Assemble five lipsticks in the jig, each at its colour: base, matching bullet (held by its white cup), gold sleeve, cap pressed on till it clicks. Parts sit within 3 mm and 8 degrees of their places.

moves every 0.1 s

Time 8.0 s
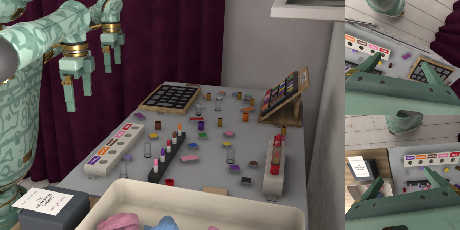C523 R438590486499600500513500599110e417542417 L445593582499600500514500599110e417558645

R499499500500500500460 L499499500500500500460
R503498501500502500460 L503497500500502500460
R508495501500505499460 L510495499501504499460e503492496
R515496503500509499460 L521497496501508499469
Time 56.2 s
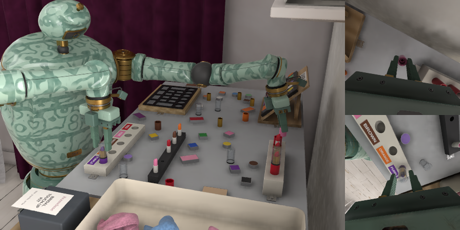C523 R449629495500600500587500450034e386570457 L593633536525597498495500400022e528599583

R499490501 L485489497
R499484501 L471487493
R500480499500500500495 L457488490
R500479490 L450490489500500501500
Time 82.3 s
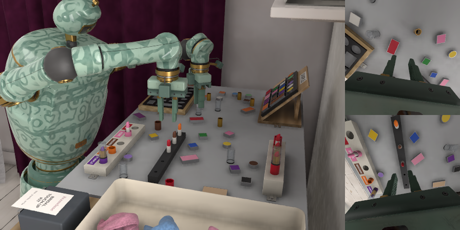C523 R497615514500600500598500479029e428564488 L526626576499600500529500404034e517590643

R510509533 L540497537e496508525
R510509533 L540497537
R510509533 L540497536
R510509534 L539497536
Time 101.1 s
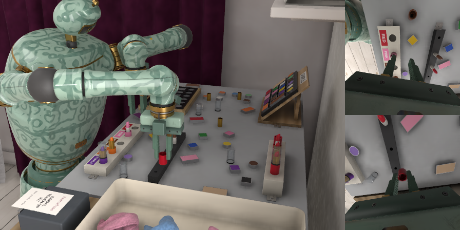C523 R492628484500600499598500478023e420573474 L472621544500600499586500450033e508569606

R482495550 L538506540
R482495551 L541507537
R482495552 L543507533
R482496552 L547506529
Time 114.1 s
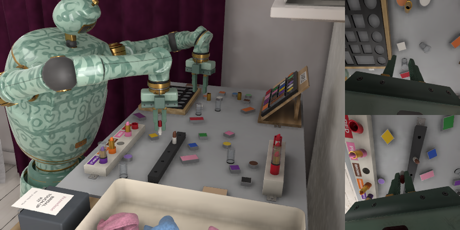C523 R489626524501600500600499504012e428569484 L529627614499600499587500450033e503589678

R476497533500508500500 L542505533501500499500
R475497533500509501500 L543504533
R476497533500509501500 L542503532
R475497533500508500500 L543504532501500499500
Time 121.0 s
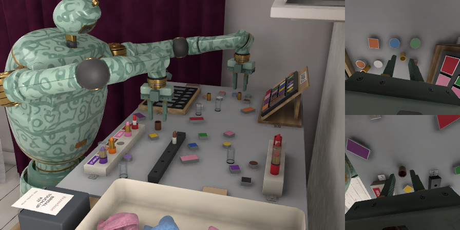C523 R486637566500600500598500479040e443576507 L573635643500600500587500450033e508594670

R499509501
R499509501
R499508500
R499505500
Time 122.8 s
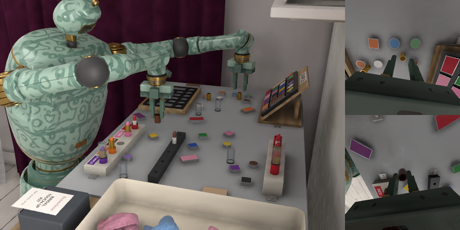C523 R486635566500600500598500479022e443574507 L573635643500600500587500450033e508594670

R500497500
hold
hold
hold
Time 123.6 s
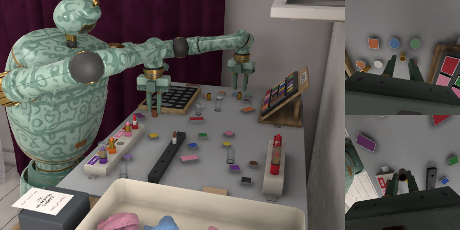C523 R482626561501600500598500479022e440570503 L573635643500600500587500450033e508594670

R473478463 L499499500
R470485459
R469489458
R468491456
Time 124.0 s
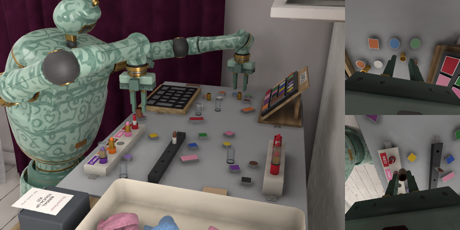C523 R470620542501600501598499479022e428565486 L573635643500600500587500450033e508594670

R468496456
R469505459e465509465
R476520468e474517472
R483533478
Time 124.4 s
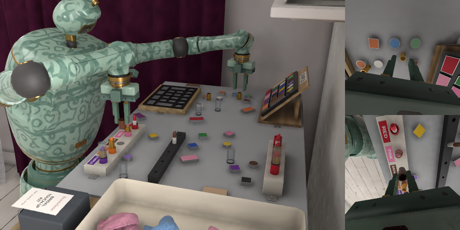C523 R459625527501600500598500479022e413569471 L573635643500600500587500450033e508594670

R491529489
R497520496
R500509500
hold
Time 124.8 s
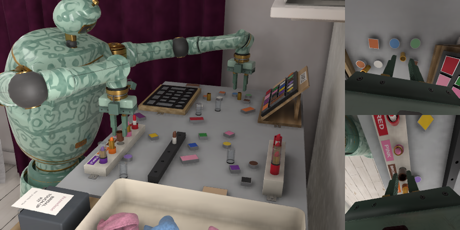C523 R457633525500600500598500479022e411574468 L573635643500600500587500450033e508593670

R499499500
hold
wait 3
R500500500 L500502499
R500501500 L500505498
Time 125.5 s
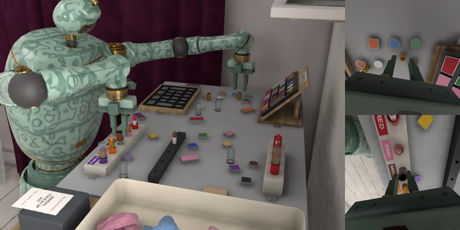C523 R457633525500600500598500479022e411574468 L573636643500600500587500450033e508594670

R500502500 L500508499
R499502500 L500510500
R499502500 L499511500
R500503500 L499509500
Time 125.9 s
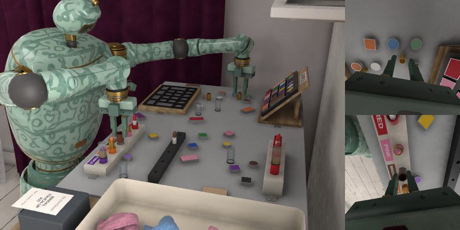C523 R457634524500600500598500479022e411575468 L574640643500600500587500450033e508595670

R500503500 L499505500
R499503500 L500503500500500500477
R499504500
R499504500
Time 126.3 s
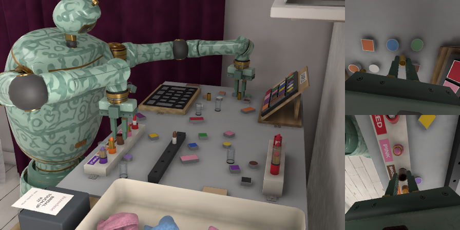C523 R457635524500600500598500479022e412576468 L574642643500600500587500450016e508596670

L499499500
hold
hold
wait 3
R500505501 L499498500
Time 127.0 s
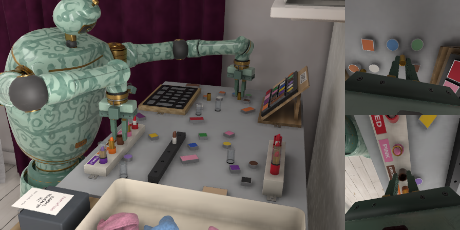C523 R457636524500600500598500479022e412576467 L574642643500600500587500450016e508596670

R500510501 L499496500
R499507500 L500492500
R499501500500500500511 L500488501
L499486500
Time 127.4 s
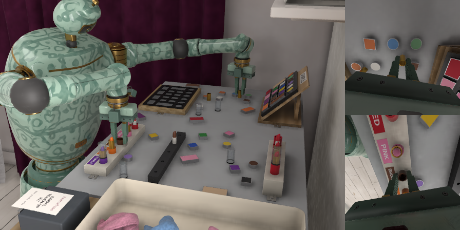C523 R457639524500600500598500478034e412577467 L574639643500600500587500450016e508595670

L499486500
R500499500 L499488500
L499492500
L500496501
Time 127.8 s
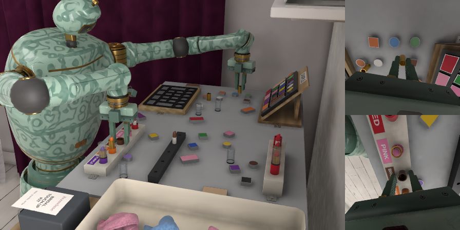C523 R457639524500600500598500478033e412577467 L573634642500600500587500450016e508593669

L500498501
hold
hold
hold
R497494493
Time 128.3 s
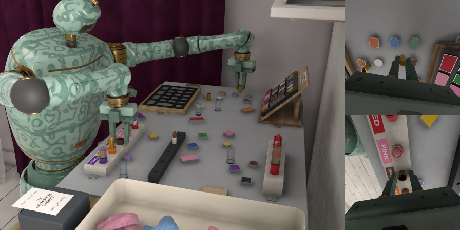C523 R457639524500600500598500478033e412577467 L574634643500600500587500450016e508593669

R494488485
R492487479
R491489476
R492493477
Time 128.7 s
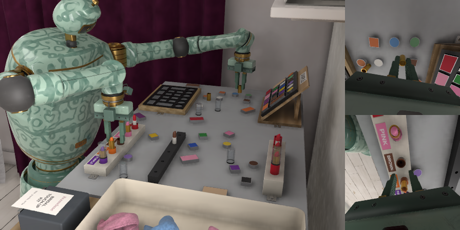C523 R454634516500600500598500479033e404575463 L574634643500600500587500450016e508593669

R494496481
R496498487
R497499494
R498500498
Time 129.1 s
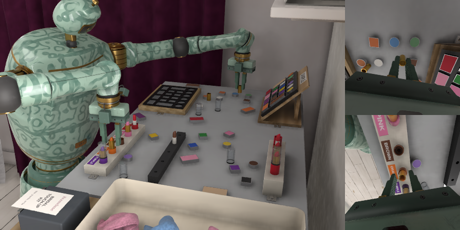C523 R453633510500600500598500479033e398575461 L574634643500600500587500450016e508593669

hold
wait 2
R500499500
R500500499500500500475
hold
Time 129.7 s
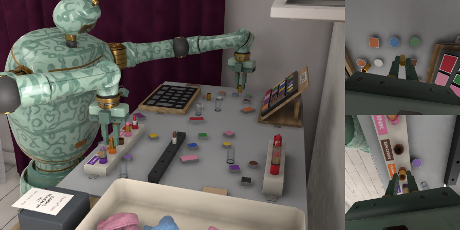C523 R453633509500600500598500479017e398575461 L574634643500600500587500450016e508593669

hold
hold
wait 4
R499502501
R499504501
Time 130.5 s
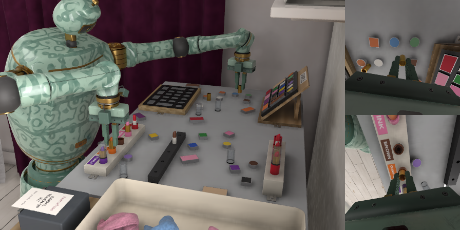C523 R453633509500600500598500478016e398575461 L574634643500600500587500450016e508593669

R500506500
hold
hold
R500504500
R500502500500500500514
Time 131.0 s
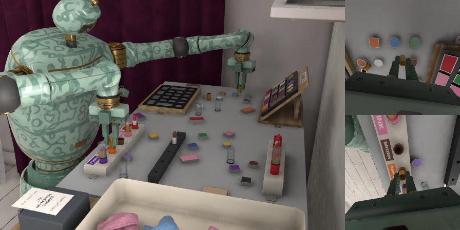C523 R453633509500600500598500478016e398575461 L573634643500600500587500450016e508593669

hold
R499500500
R499498501
hold
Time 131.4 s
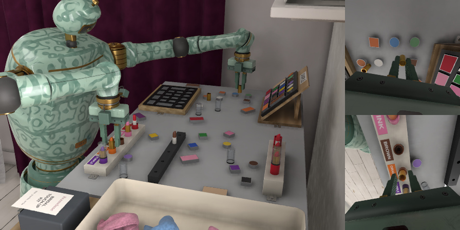C523 R453634510500600500598500478030e398575461 L574634643500600500587500450016e508593669

hold
hold
hold
R499495500 L495495496
R499490500 L489490491
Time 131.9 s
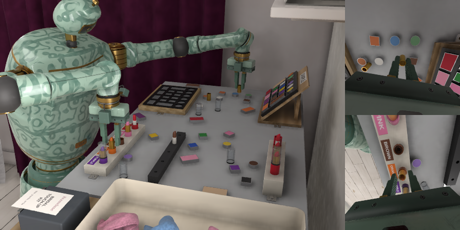C523 R453632509500600500598500479030e398575461 L572632641500600500587500450016e508593670

R499485500 L478488483e493493511
R500481500500500500510 L468489473
R501478498 L462491468
R502478495 L460493467
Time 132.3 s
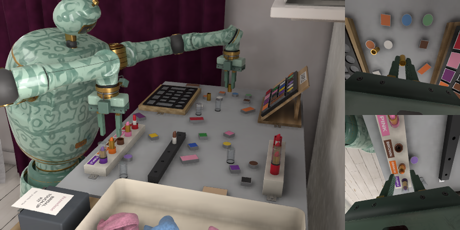C523 R453624509500600500598500479040e397571462 L558628630501600501587500450016e505591674

R507484484 L460494467
R511490473 L460495466
R514497466 L459495465499500501500
R515504465 L458494465
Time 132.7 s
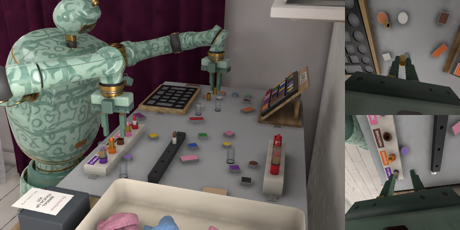C523 R459621497500600501598501479040e395569462 L541626615501600500587500450016e505589675

R515510467 L458494465
R514515469 L459494466
R510518477 L460494466
R506519486 L459493466
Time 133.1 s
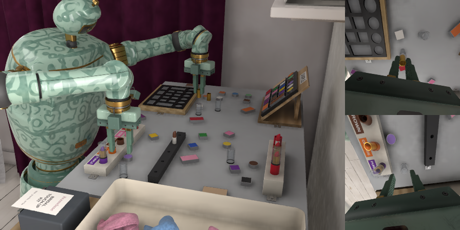C523 R464626486499600501598501479040e395572461 L525624602500600501587500450016e508586670

R503516493 L458493465
R500510498 L459494466
R499504501 L459494466
L459494466
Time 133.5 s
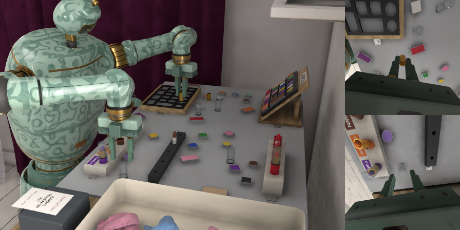C523 R464632484500600500598500479040e395575460 L505621586500600501587500450016e512581658

L458494465499500500500e506480462
L459494466
L459494466
R500500500 L459495466
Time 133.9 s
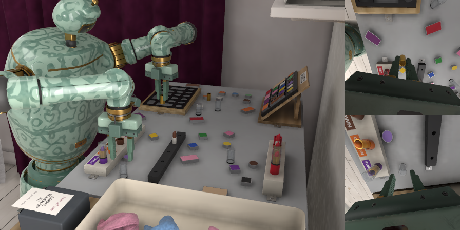C523 R464632484500600500598500478040e395574460 L487619571501600501587500450016e514572640

L459494465
L459495466
L460498468
L464502470
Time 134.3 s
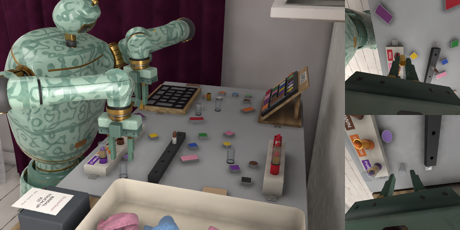C523 R465632484500600500598500479040e396574460 L470618557500600501587500450016e510565619

L477506480
L489508491
L495506497
L498502499499500500500
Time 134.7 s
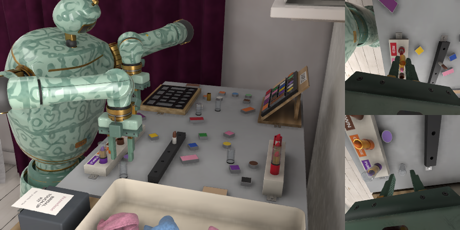C523 R465632484500600500598500479040e396574460 L466621553500600501587500450016e509565611

L499499500
hold
hold
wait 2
R499502501 L500499502
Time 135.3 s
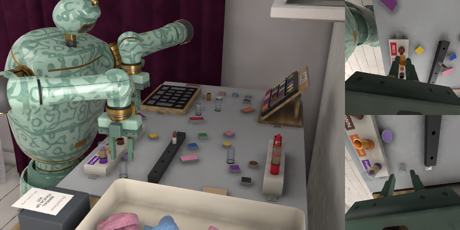C523 R465632484500600500598500478040e396574460 L466621553500600500587500450016e509565611

R500505501 L499500504
R500508501 L499501504
R500510501 L499503503
R499510501 L499507501
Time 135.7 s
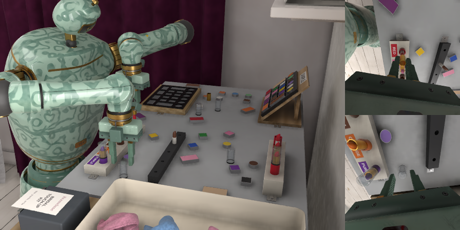C523 R465636484500600500598500479040e396576460 L466622555500600500587500450016e509566612

R499509500 L499510500
R500508500 L500512501
R500507501 L500512501
R499504501 L499510501
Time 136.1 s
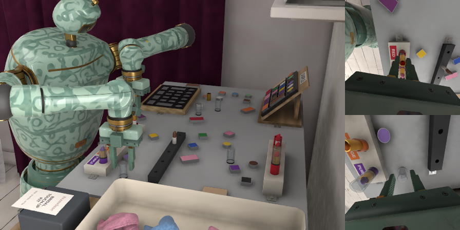C523 R465639484500600500598500478040e396578460 L466627555500600500587500450016e510569611

L499508500
R499500500
hold
R500500500500500500460
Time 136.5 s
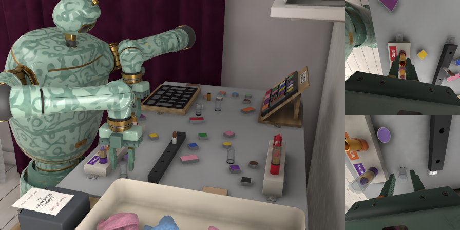C523 R464640484500600500598500478040e396579459 L466629555500600500587500450016e510570610

hold
R500499501
hold
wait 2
L499502501
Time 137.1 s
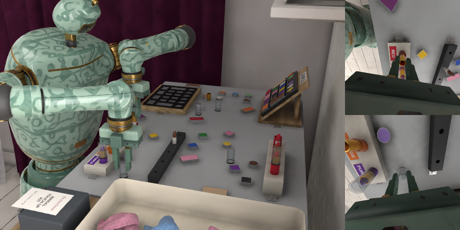C523 R465640484500600500598500478023e396579460 L466629554500600500587500450016e510570610

R499498500 L499505501
L500507501e503509499
R500497500 L500509501
R500493501 L500511500500501500500
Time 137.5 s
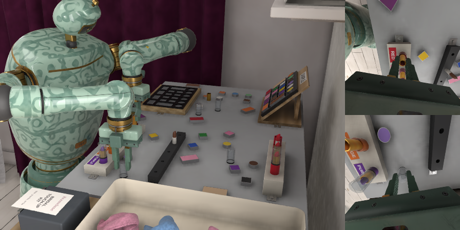C523 R465639484500600500598500478023e396579459 L466632555500600500587500450016e511574610

R499488501 L499511500
R499486500
R500486500
R500488500 L500503500
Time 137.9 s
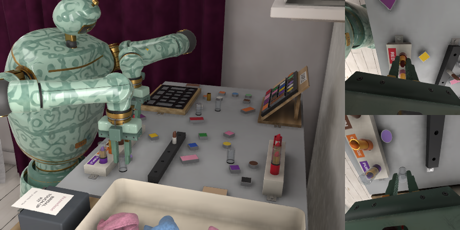C523 R464633484500600500598500479023e396576460 L465633555500600500586500450016e512575610

R501493500 L500501500500500500511
R500497500 L500500500
hold
L499498501
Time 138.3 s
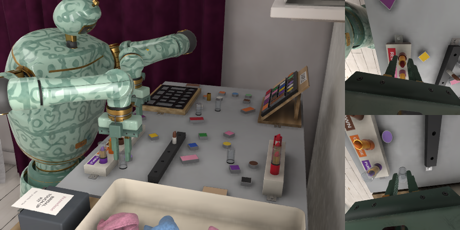C523 R465632484500600500598500479023e396575460 L466633554500600500586500450027e512575609

hold
hold
hold
R499496501 L500492500
R499492503 L500485500
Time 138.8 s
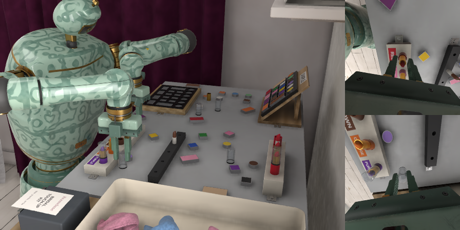C523 R464631484500600500598500478023e396575460 L466632554500600500586500450027e511573610

R496488508 L500478501
R493484514 L502475504500500500513
R491482520 L515480513
R489481525 L529488523
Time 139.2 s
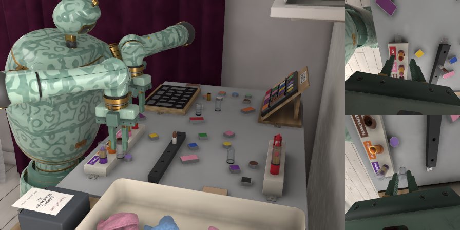C523 R462625490500600500598500478023e395571461 L469623557500600500586500449040e511568615

R488482528 L536495529
R487483528 L538500531
R487485528 L539503531
R488488527 L539504531e503518543
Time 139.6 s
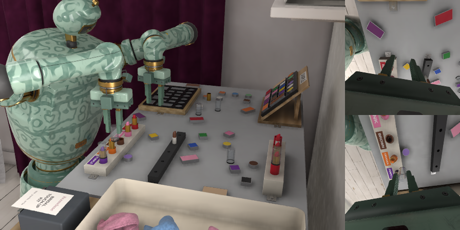C523 R456617502500600500598500479023e395567463 L485622570500600499586500449040e514572636

R489495523 L540504532
R492502517 L540504532
R496506509 L540504531
R498506503 L540504531
